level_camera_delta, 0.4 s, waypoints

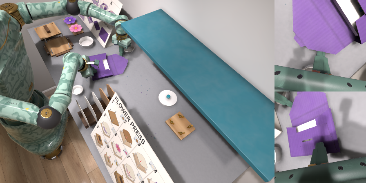R -208 828 686, 31 85 43, 30 34 -89, 0. L -61 853 851, -2 99 -16, -84 7 53, 0. Base. Camera 870, 4 83 55, 100 -5 0

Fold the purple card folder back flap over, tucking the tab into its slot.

R500506501500500500500 L498493498486501502500
